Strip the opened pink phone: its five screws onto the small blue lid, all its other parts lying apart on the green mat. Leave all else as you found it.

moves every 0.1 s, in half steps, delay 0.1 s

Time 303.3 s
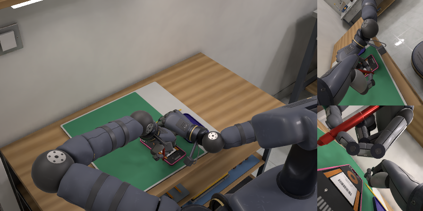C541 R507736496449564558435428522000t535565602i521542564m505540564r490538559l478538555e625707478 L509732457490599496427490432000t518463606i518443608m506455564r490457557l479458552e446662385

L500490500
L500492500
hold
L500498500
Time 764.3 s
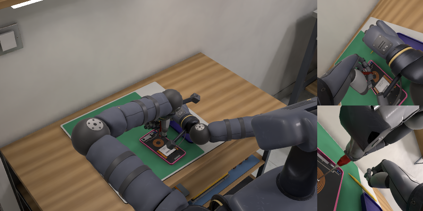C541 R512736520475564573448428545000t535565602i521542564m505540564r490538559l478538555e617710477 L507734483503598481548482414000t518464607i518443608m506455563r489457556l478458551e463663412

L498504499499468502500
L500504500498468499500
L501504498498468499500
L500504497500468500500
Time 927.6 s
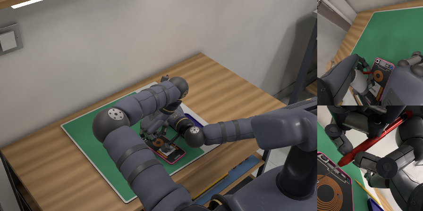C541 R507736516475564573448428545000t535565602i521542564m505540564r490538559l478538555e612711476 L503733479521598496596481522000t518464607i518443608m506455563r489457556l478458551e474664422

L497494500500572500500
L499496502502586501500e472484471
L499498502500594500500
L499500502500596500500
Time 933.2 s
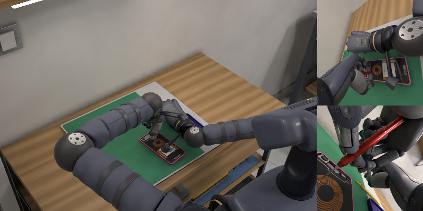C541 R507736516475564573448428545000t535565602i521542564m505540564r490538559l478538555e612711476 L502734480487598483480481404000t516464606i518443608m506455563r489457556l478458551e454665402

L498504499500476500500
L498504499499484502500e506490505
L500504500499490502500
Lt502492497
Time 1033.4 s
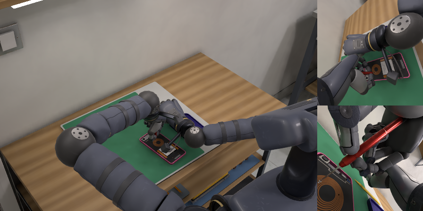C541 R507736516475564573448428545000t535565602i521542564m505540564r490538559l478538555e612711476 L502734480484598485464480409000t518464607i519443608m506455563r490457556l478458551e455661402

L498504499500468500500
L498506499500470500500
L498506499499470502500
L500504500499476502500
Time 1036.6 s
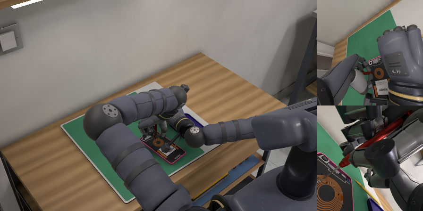C541 R507736516475564573448428545000t535565602i521542564m505540564r490538559l478538555e612711476 L503734479514597483588480456000t518464607i519443608m506455563r490457556l478458551e470655416

L501506498500470500500
L501504498499468502500
L501504498497468500500
L501506498498468499500
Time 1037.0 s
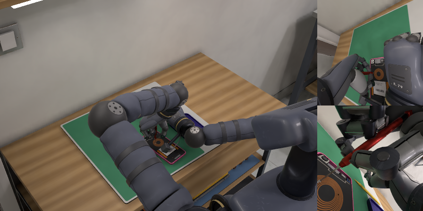C541 R507736516475564573448428545000t535565602i521542564m505540564r490538559l478538555e612711476 L503734479518598487595480478000t517464606i519443608m506454563r490457556l478458551e473654419

L501504498500468500500
L501504498500468500500
L501504498498468499500
L501504498498468499500
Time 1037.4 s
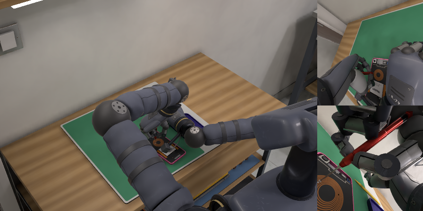C541 R507736516475564573448428545000t535565602i521542564m505540564r490538559l478538555e612711476 L503734479520598492598480501000t517464606i519443608m506454563r490457556l478458551e475656421

L501504498497470500500
L501504498499476502500
L501504498500482500500
Le505500504
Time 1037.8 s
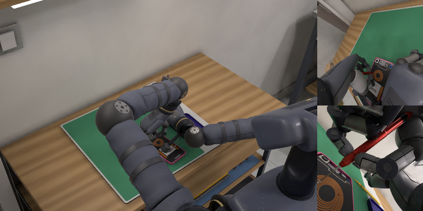C541 R507736516475564573448428545000t535565602i521542564m505540564r490538559l478538555e612711476 L503734479522598496595480522000t517464606i519443608m506454563r490457556l478458551e476657422

hold
hold
hold
hold
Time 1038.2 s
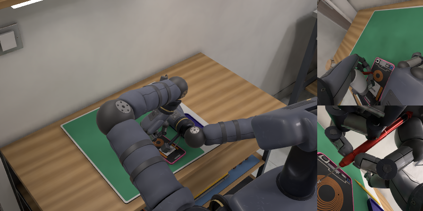C541 R507736516475564573448428545000t535565602i521542564m505540564r490538559l478538555e612711476 L504734479522597497594480526000t517464606i519443608m506454563r490457556l478458551e477657423

L500500500
L500498500498502499500
L500496500498514499500
L500494500500530500500
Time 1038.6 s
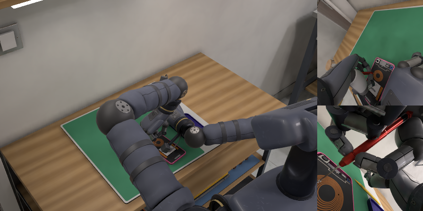C541 R507736516475564573448428545000t535565602i521542564m505540564r490538559l478538555e612711476 L503734479522597496594479525000t517464606i519443608m506454563r490457556l478458551e477657422

L498494499500552500500
L497496500500572500500e481482479
L499498502500586500500
L499498502500594500500
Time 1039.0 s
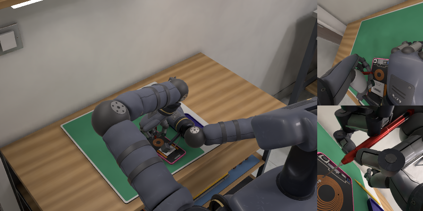C541 R507736516475564573448428545000t535565602i521542564m505540564r490538559l478538555e612711476 L503733479520597488597479489000t517464606i519443608m506454563r490457556l478458551e474655420

L499498502500596500500e460498464
L499498502500598500500
L500500503501598498500e461506462
L500500503501598498500
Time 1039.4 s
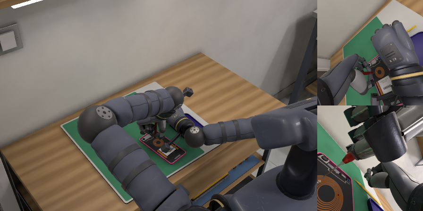C541 R507736516475564573448428545000t535565602i521542564m505540564r490538559l478538555e612711476 L502733479506597478566479428000t517464606i519443608m506454563r490457556l478458551e466654412

L499500502500598500500
L500500500500598500500e467520468
L502500501500596500500
L502498501500594500500
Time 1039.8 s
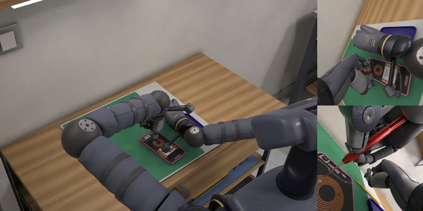C541 R507736516475564573448428545000t535565602i521542564m505540564r490538559l478538555e612711476 L502733479490597479499479402000t517464606i519443608m506454563r490457556l478458551e458658405

L502500501500594500500
L502500501501594498500e490534497
L502502501500596500500
L502502501500598500500
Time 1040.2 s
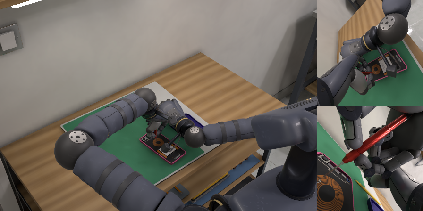C541 R507736516475564573448428545000t535565602i521542564m505540564r490538559l478538555e612711476 L502733480479597490436479426000t517464606i519443608m506454563r490457556l478458551e454664402

L503502500500590500500t501492496
L503502500500576500500e514526524
L503502500500558500500
L503502500500540500500
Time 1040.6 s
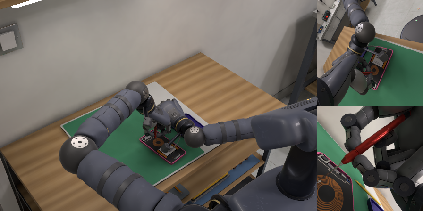C541 R507736516475564573448428545000t535565602i521542564m505540564r490538559l478538555e612711476 L502733481478597505404479480000t517464607i519443608m506454563r490457556l478458551e456672406

L500502500500520500500
L500500500500502500500
L500502500500494500500
L498502499502490501500
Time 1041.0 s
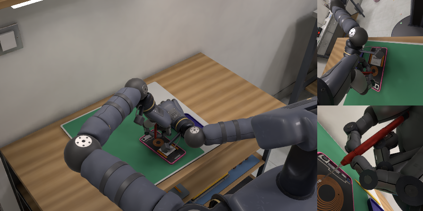C541 R507736516475564573448428545000t535565602i521542564m505540564r490538559l478538555e612711476 L503733481479597509402480498000t518464607i519443608m506454563r490457556l478458551e457674408

L498500499502488501500e497488495
L500500500500488500500
L500502500500488500500
L500502500500486500500
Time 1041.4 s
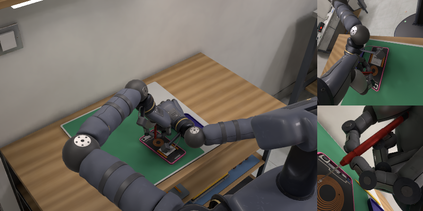C541 R507736516475564573448428545000t535565602i521542564m505540564r490538559l478538555e612711476 L502734481478597508403479490000t518464607i519443608m506454563r490457556l478458551e457673407

L500502500500486500500
L498502499500490500500
L500502500500494500500
L500502500
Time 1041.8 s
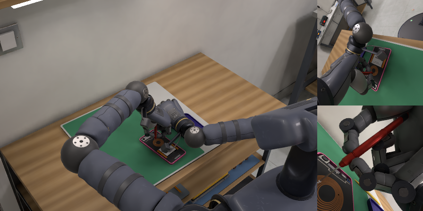C541 R507736516475564573448428545000t535565602i521542564m505540564r490538559l478538555e612711476 L502734481478597506404479481000t518464607i519443608m506454563r490457556l478458551e456672406

hold
hold
hold
L500504500500496500500
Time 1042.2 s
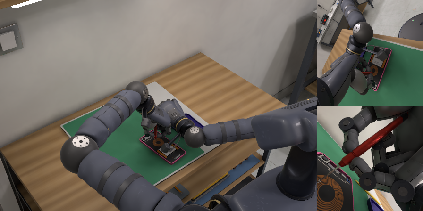C541 R507736516475564573448428545000t535565602i521542564m505540564r490538559l478538555e612711476 L502734481478597505404479480000t518464607i519443608m506454563r490457556l478458551e456672406

L500504500500490500500
L498504499500484500500
L497506500500480500500
L499506502500476500500
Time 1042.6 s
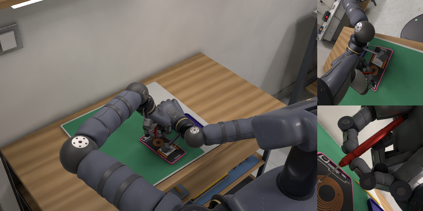C541 R507736516475564573448428545000t535565602i521542564m505540564r490538559l478538555e612711476 L502734481478597504406479473000t518464607i519443608m506454563r490457556l478458551e455672405

L498506499500470500500
L497506500500468500500e496484492
L497506500500470500500
L498506499500470500500
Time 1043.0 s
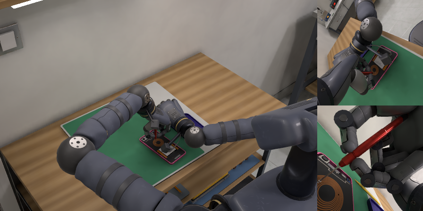C541 R507736516475564573448428545000t535565602i521542564m505540564r490538559l478538555e612711476 L502734481477597499414480454000t518464607i519443608m506455563r490457556l478458551e454670404

L498506499500468500500
L497506500497468500500
L497506500497468500500
L500506500500468500500
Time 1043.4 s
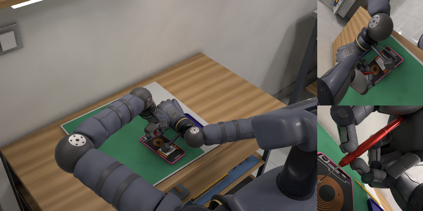C541 R507736516475564573448428545000t535565602i521542564m505540564r490538559l478538555e612711476 L502734481478597494426480435000t518464607i519443608m506455563r490457556l478458551e454667403

L498504499500470500500e501482496
L498504499500470500500
L500506500499468502500
L498506499499468502500
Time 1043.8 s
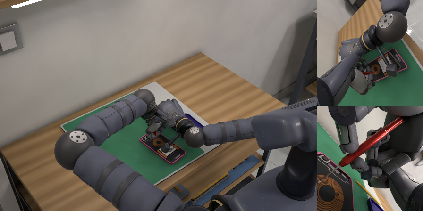C541 R507736516475564573448428545000t535565602i521542564m505540564r490538559l478538555e612711476 L502734480481598489443480420000t518464607i519443608m506455563r490457556l478458551e455663402

L498504499500468500500
L498506499500468500500
L498506499500470500500
L498504499499470502500e511486509
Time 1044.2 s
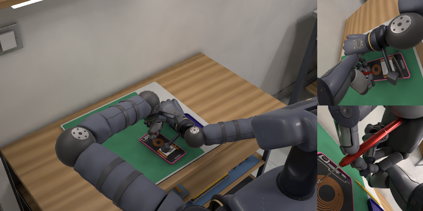C541 R507736516475564573448428545000t535565602i521542564m505540564r490538559l478538555e612711476 L502734480484598485464480409000t518464607i519443608m506455563r490457556l478458551e455661403

L500506500499468502500
L500506500500468500500
L498504499500470500500
L498504499500476500500
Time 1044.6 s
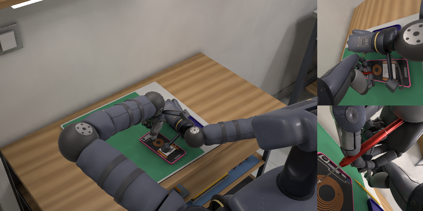C541 R507736516475564573448428545000t535565602i521542564m505540564r490538559l478538555e612711476 L502734480488597481486480403000t518464607i519443608m506455563r490457556l478458551e457659404

L500506500499484502500
L500506500499490502500
hold
hold
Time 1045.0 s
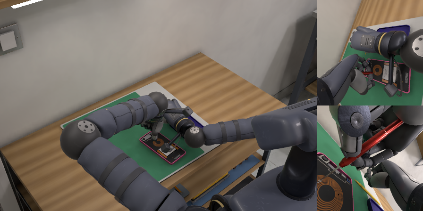C541 R507736516475564573448428545000t535565602i521542564m505540564r490538559l478538555e612711476 L502734480490597480499480402000t518464607i519443608m506455563r490457556l478458551e458658405

L500504500500496500500
L501504498500490500500e506494505
L501506498500486500500e508492506
L500506500499480502500
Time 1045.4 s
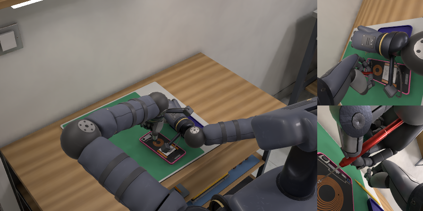C541 R507736516475564573448428545000t535565602i521542564m505540564r490538559l478538555e612711476 L502734480491598480503480402000t518464607i519443608m506455563r490457556l478458551e459657405

L498504499497474500500
L498506499498470499500
L501506498500468500500
L501504498500468500500
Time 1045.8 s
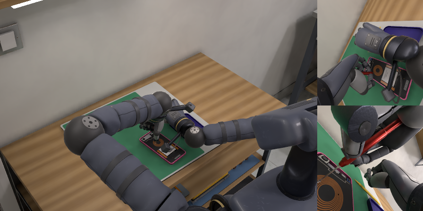C541 R507736516475564573448428545000t535565602i521542564m505540564r490538559l478538555e612711476 L502734480495597478521479404000t518464607i519443608m506455563r490457556l478458551e460656407

L501506498500468500500
L501506498499468502500e517494517
L501504498499468502500
L501506498498468499500
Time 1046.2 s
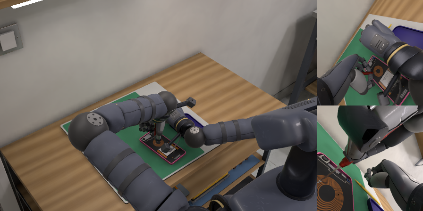C541 R507736516475564573448428545000t535565602i521542564m505540564r490538559l478538555e612711476 L502734479500598478543480412000t518464607i519443608m506454563r490457556l478458551e463655409

L501506498498468499500
L500504497500468500500
L501506498499468502500e517494514
L501506498497468500500
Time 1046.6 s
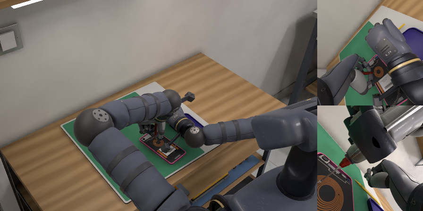C541 R507736516475564573448428545000t535565602i521542564m505540564r490538559l478538555e612711476 L502734479506598479562480425000t518464607i519443608m506454563r490457556l478458551e465654412

L501504498498468499500
L501506498500470500500
L501506498499470502500
L501504498497468500500
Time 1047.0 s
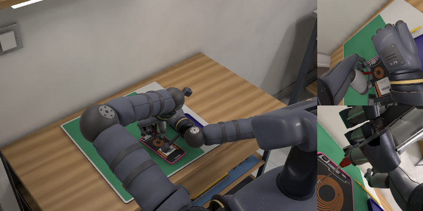C541 R507736516475564573448428545000t535565602i521542564m505540564r490538559l478538555e612711476 L503734479511598481578480441000t518464607i519443608m506454563r490457556l478458551e468654414

L501506498498468499500
L501506498500468500500
L501504498500468500500e515500513
L501506498498468499500
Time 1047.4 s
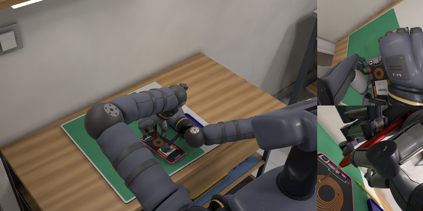C541 R507736516475564573448428545000t535565602i521542564m505540564r490538559l478538555e612711476 L503734479515597484590480461000t518464607i519443608m506454563r490457556l478458551e471655417

L501506498497468500500
L501504498499468502500
L501506498500468500500
L501506498498468499500
